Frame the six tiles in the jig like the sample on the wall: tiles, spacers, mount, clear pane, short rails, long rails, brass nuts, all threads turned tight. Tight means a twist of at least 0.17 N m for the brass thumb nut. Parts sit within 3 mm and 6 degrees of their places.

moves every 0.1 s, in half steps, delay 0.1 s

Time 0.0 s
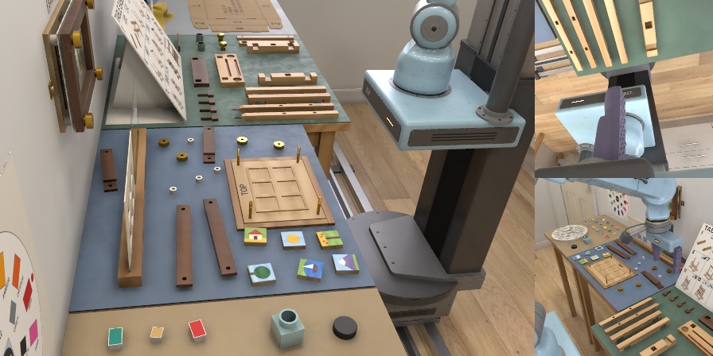C534 R511580588499600500485500599072e588505584

hold
B500503500
B500510500
B500519500
B500529500
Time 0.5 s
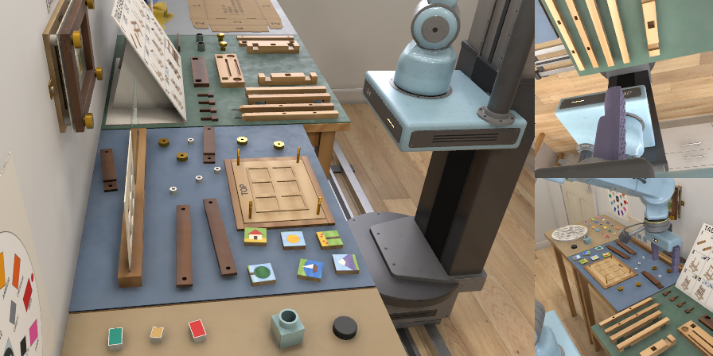C534 R511580585499600500485500599072e589505582

B499539500
B499547499
B500553499
B500558500
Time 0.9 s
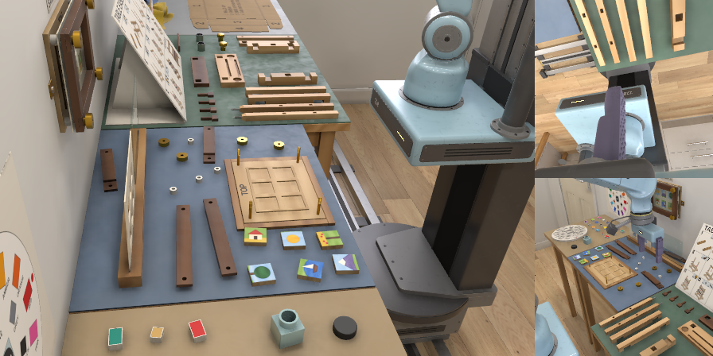C534 R514580567499600500485500599072e591505566

B499563500
B499565499
B500565499
B499565500
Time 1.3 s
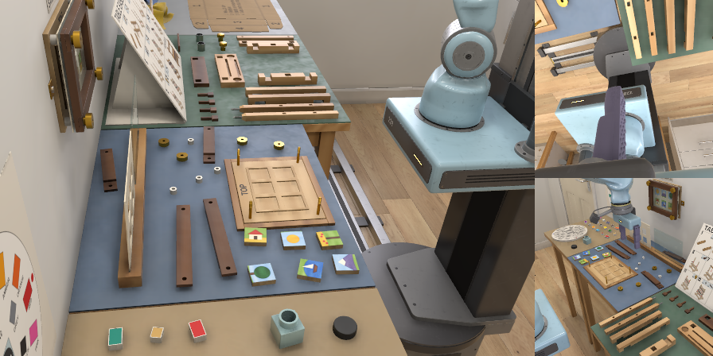C534 R519580541499600500485500599072e596505540

B499563500
B500560499
B499554499
B499548500
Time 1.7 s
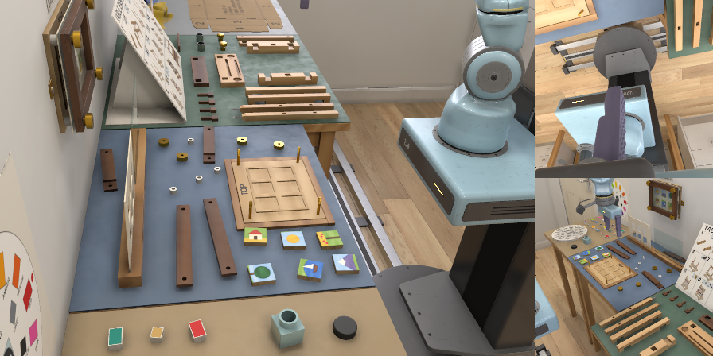C534 R523580513499600500485500599072e600505512

B500540500
B499533500
B499523500
B500514500
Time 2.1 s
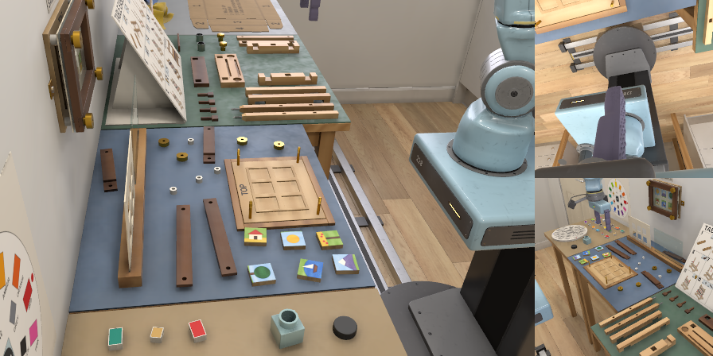C534 R526580497499600500485500599072e603505494

hold
hold
hold
hold
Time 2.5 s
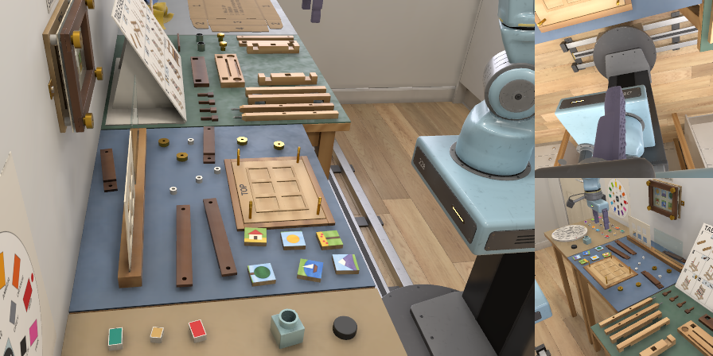C534 R526580495499600500485500599072e604505491

hold
hold
R494500464500480500475
R487500425500460500500
R484500403500450500500
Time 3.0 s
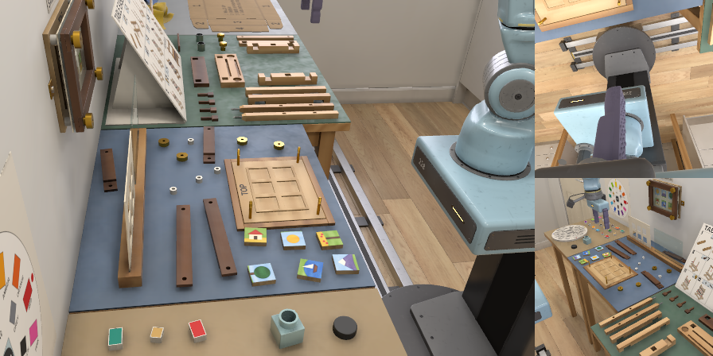C534 R526580492499600500480500598072e603505491

R484500396500444500500
R483502393500444500500
R481504389500442500500
R482510391500442500500
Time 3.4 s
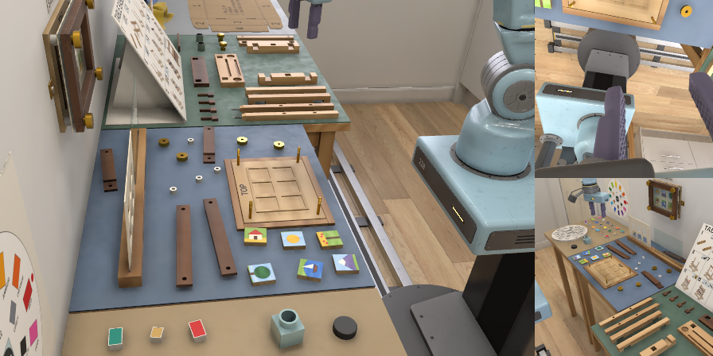C534 R522580470499600500442499582047e598506487

R483516395498444501500
R481524395498444501500
R483532399500446500500
R484542401500448500500
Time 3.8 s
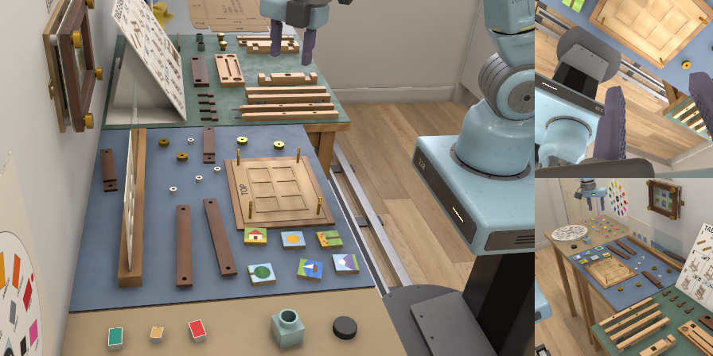C534 R518584446499600500413499549047e587510482

R485550405498452501500
R487554421498458501500
R489556435500464500500
R490556448500472500500
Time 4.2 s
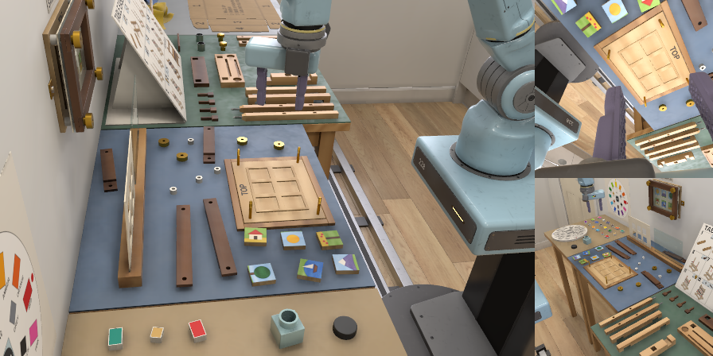C534 R515592428499600500402499518047e574517475

R493554455499478503500
R493554462499480503500
R495556465500482500500
R494558470500484500500
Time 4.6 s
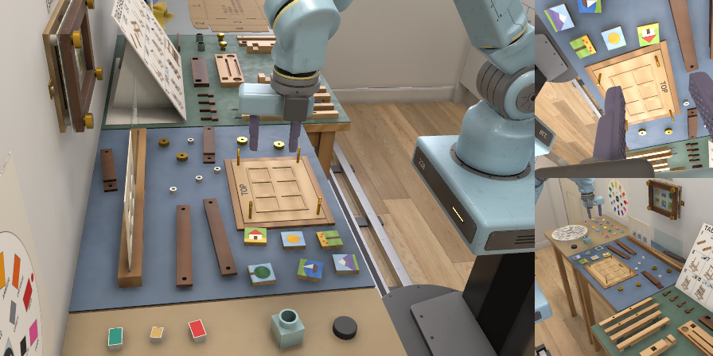C534 R513606416499600500400499495047e566524469

R497560476500486500500
R498562479500488500500e467534487
R497564482500490500500
R497564486498492501500
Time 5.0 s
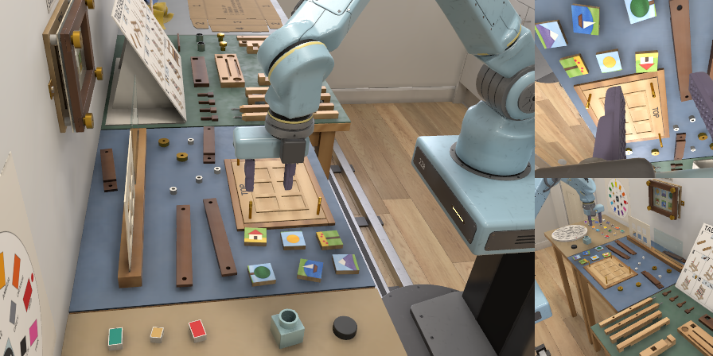C534 R512619410499600500401499484047e559532465

R498566486498494501500
R498566490500496500500
R499566492500496500500
R498564494
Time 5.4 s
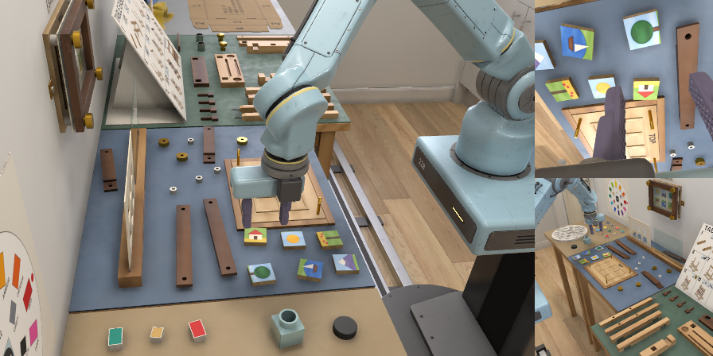C534 R511634407499600500402499479047e553539461

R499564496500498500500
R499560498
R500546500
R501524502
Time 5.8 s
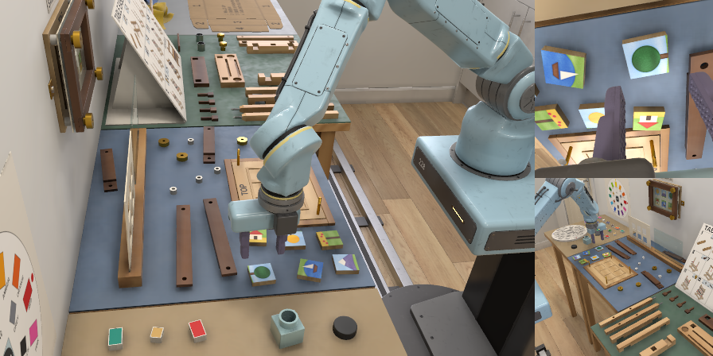C534 R510648406500600500403500478047e548547458

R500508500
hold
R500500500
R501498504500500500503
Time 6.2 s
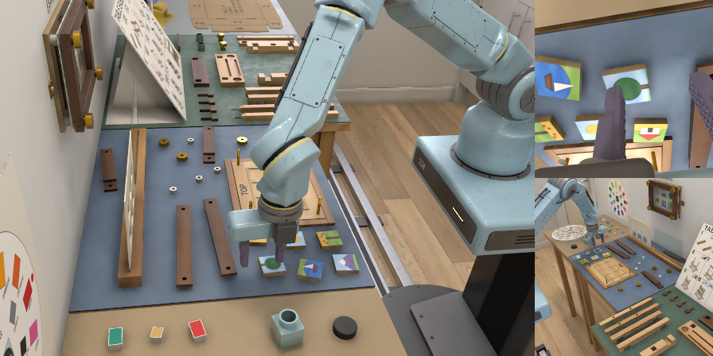C534 R510651406499600500403499478047e547549457

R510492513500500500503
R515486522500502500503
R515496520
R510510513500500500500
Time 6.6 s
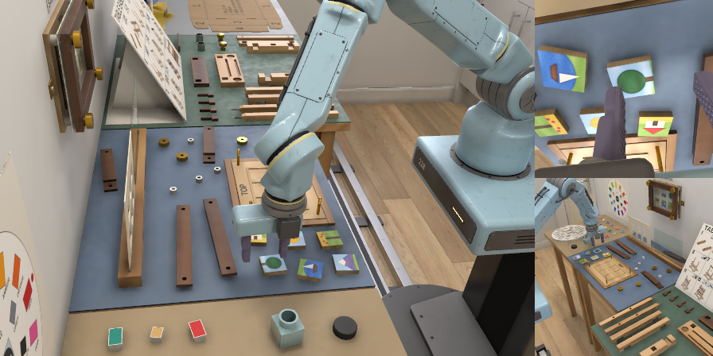C534 R512649408499600500402499478050e548546459

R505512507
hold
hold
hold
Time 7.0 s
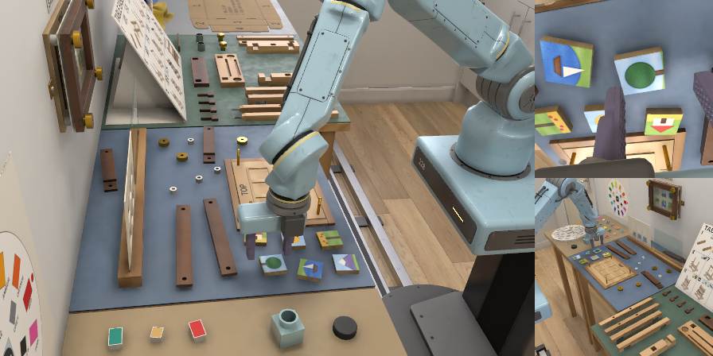C534 R514651410499600500402499478050e548545460

R505500507
R510500513
R508498510
R503500503
hold
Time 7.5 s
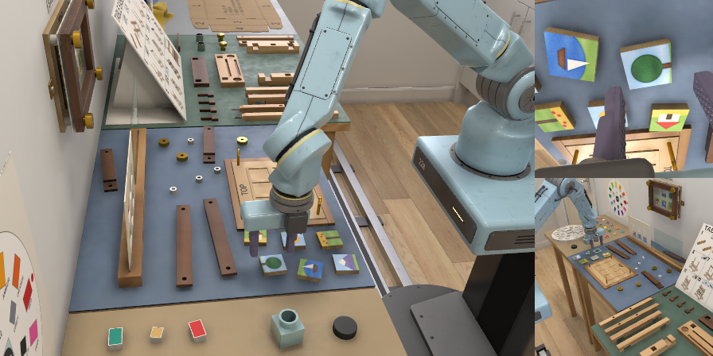C534 R515651412499600500402499478050e549544461

hold
R500518500
R500536500498500501500
R500538500
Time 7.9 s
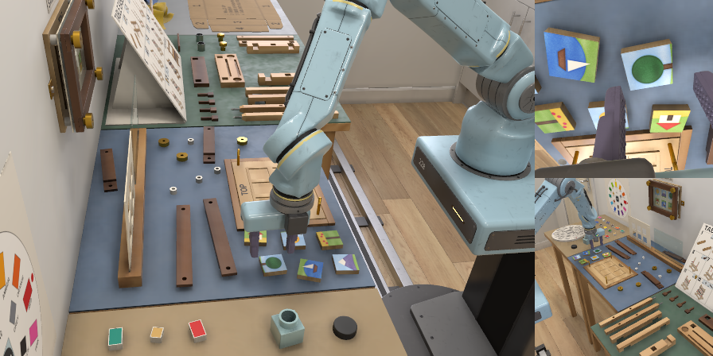C534 R515651412499600500402499478050e548545460

R500526500
R497514499
hold
R498500501
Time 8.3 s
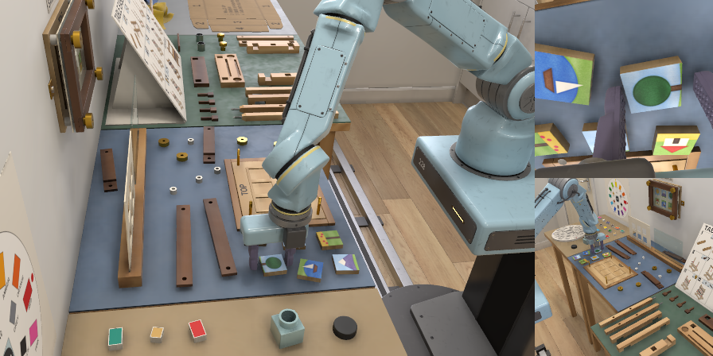C534 R515659412499600499402499478050e546549459

R500500500500500500486
hold
hold
hold
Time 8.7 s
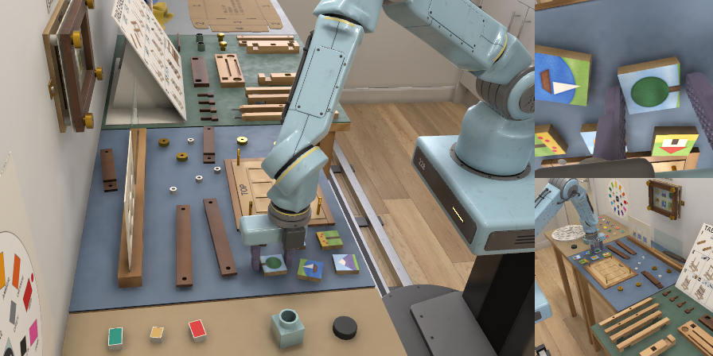C534 R515659412499600499402499478040e546549459

R500500500500500500494
R500500500500500500494
hold
hold
R499468503500504500500
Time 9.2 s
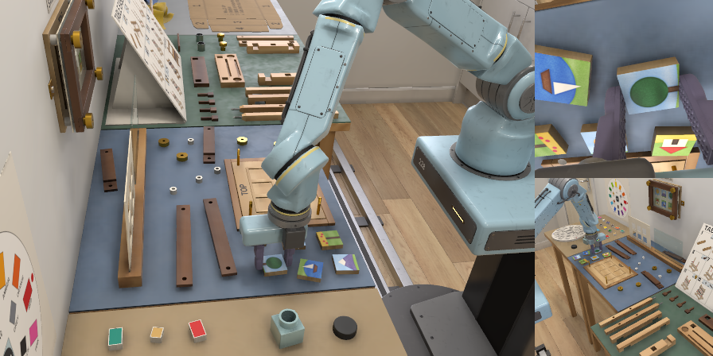C534 R515659412499600499402499478039e546549459

R497438508500512500500
R493430526503536501500
R490444545502562499500
R485466558502580499500
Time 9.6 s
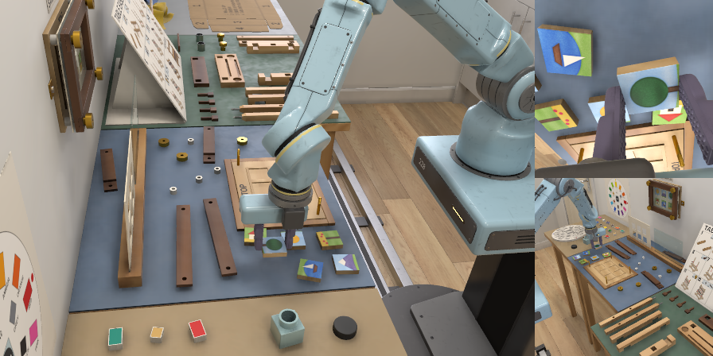C534 R514649415498600500400498491039e550542462

R482484568502592499500
R483496570503598501500
R481500570503598501500
R483500570502598499500
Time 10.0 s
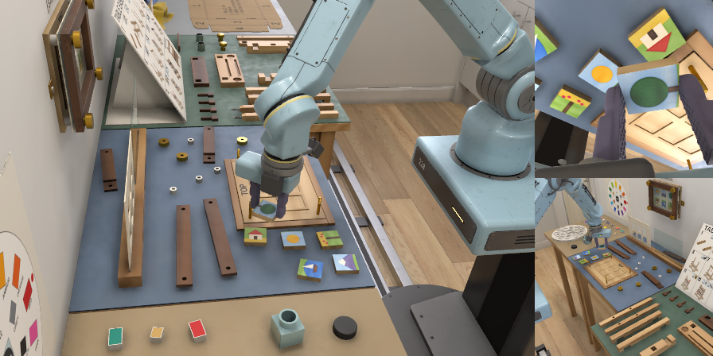C534 R511644429499600501417498555039e555535465

R483502570502598499500e502492516
R483500570502598499500
R483500570502596499500
R483500570501596497500
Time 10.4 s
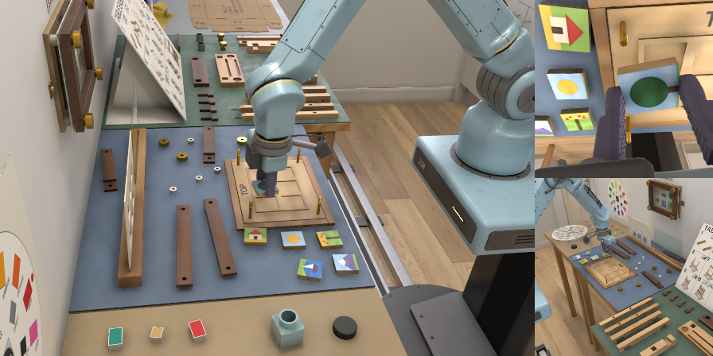C534 R507644444500600502477498597039e556533468

R483498570501598497500
R481500570501598497500
R482500568501596497500
R482500568501598497500
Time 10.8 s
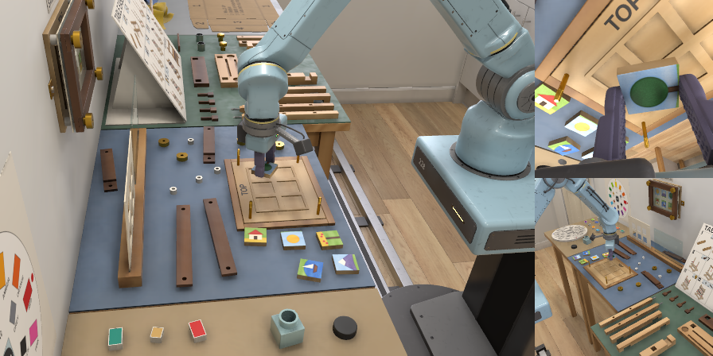C534 R503644459503600500548498588039e555533471

R484504567499596498500
R485518558499584498500
R485534549499568498500
R492542529500540500500
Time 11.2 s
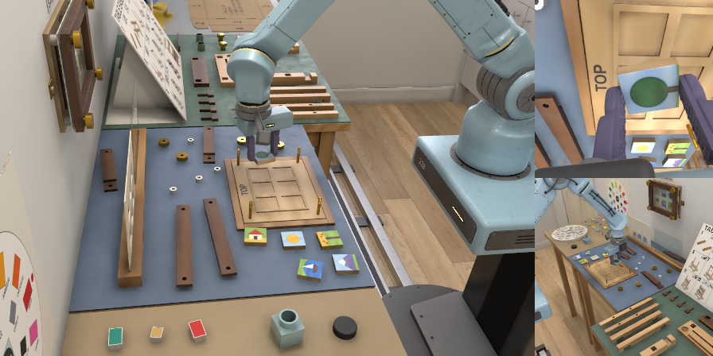C534 R500645474504600497594497535039e553535473

R498538512500516500500
R501524502
hold
R500500500
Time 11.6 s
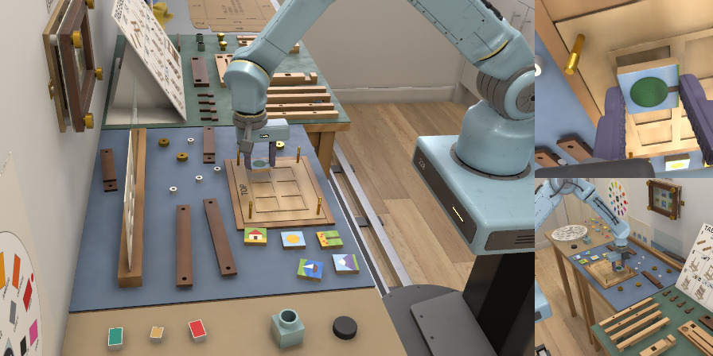C534 R499653478504600496599497516039e549540474

hold
hold
R500508500
R499514498502502499500
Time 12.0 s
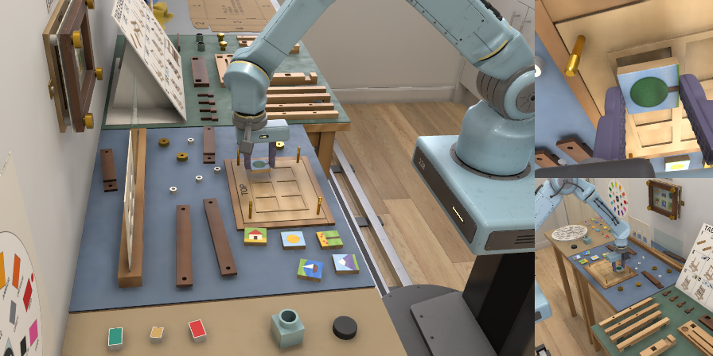C534 R499653478504600496599497517039e549540474

R499514498
R500510500500500500500
R499506503
hold
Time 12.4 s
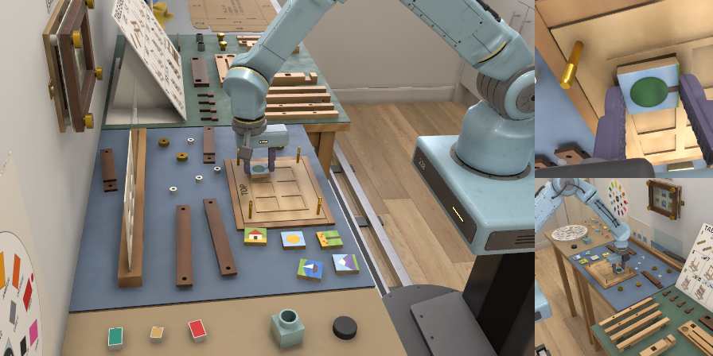C534 R499656478504600496599496516039e547542473

R498502501501500502500
R498502501504500505500
R500502500505500507500
R500502500505500507500
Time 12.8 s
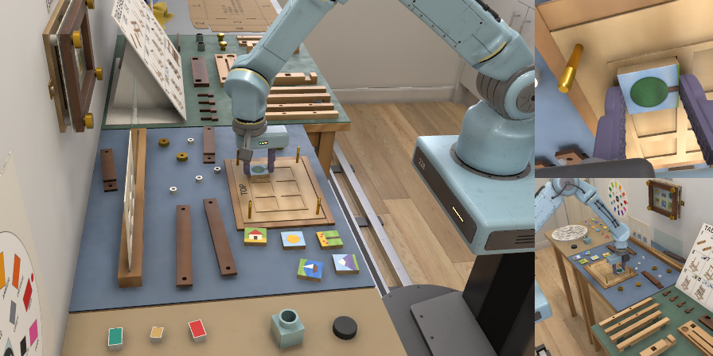C534 R498656478502600498599498516039e547542472

R500502500
hold
hold
R500500500500500500510
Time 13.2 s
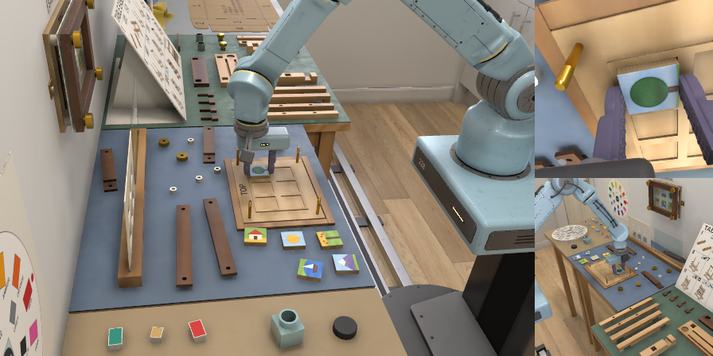C534 R498657478500600500599500516039e548542471

R500500500500500500506
hold
hold
hold
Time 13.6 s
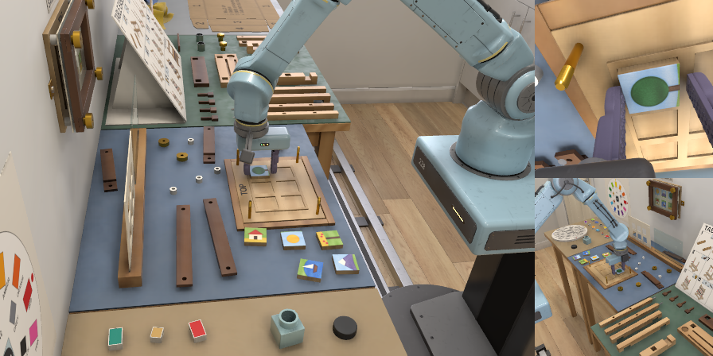C534 R498657478500600500599500516045e548542471

hold
R499488498
R499476498500500500504
R499462487
R500456472500502500500
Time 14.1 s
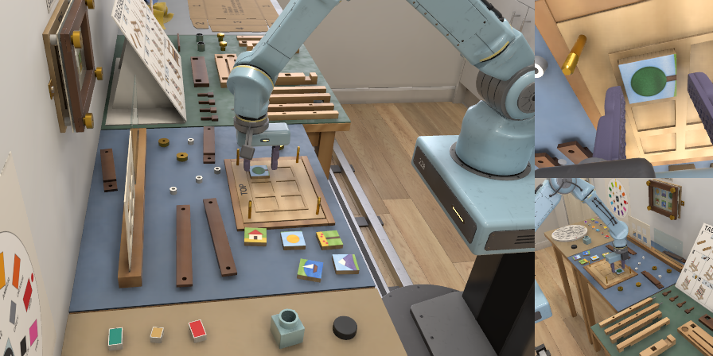C534 R498653477500600500599500516049e549540471

R498468442500506500500
R497486413501508502500
R498500399501508502500
R497500398500508500500
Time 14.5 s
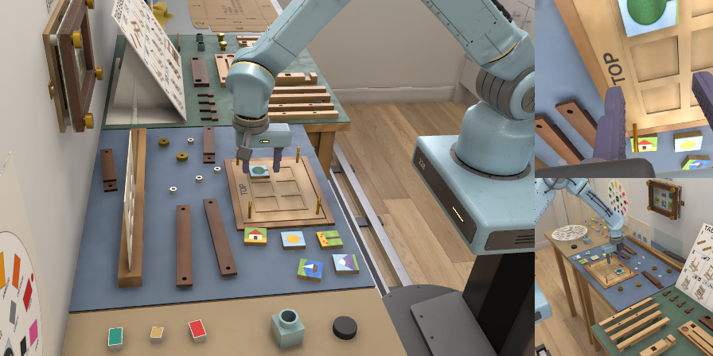C534 R498647462499600500599501512049e554537463

R498500399500510500500
R496500398500510500500e511518446
R496502400500508500500
R496504409498506501500
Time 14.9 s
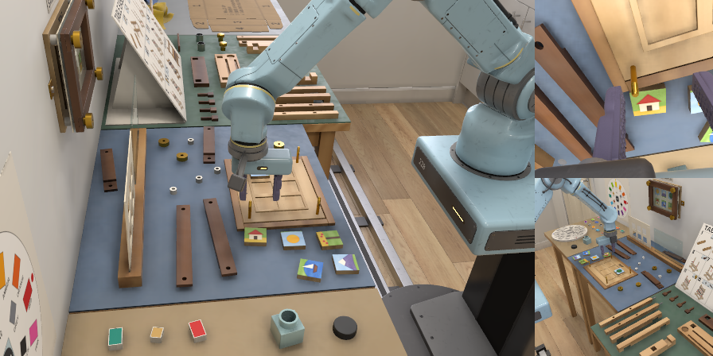C534 R497647440499600500600501504049e556541449

R499514438499504503500
R500522472
R499518492500502500500
R499506498
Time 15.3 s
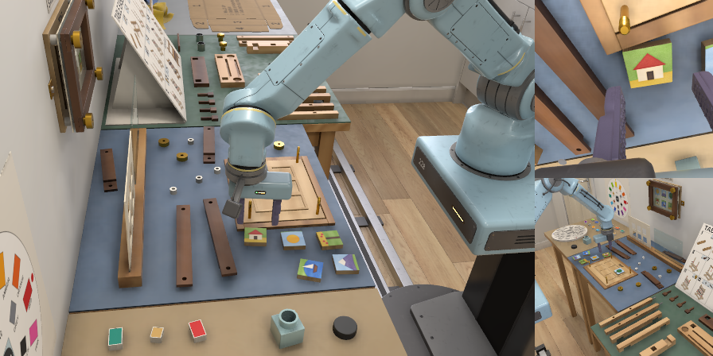C534 R497651429499600500600501502049e557545441

hold
hold
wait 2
R500518500
R500536500
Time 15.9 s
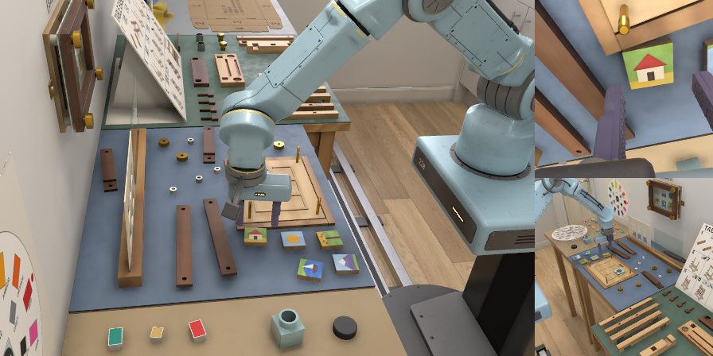C534 R497651428499600499600501501049e557546441

R500538500
R501528502
R503514501
R504504499
